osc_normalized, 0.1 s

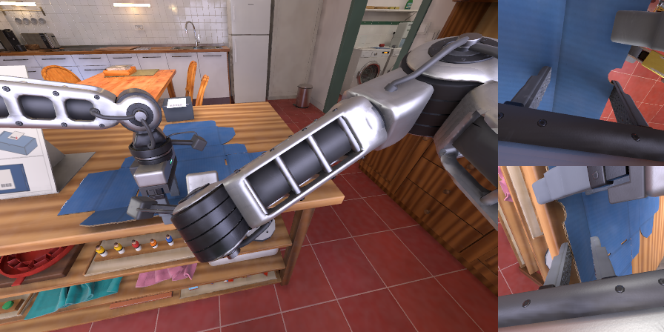R 377 97 39, 68 29 -67, 66 15 74, 27. L 390 174 19, -10 -2 -99, -97 -21 10, 78. Base. Head 0 38. Camera 126 0 332, 79 0 -61, 0 -100 0

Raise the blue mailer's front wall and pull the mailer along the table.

[0.034, 0.013, 0.013, 0.074, 0.018, 0.080, 0.53, 0.000, 0.000, 0.000, 0.000, 0.000, 0.000, -0.41, 0.000, 0.000, 0.000, 0.000, 0.000]
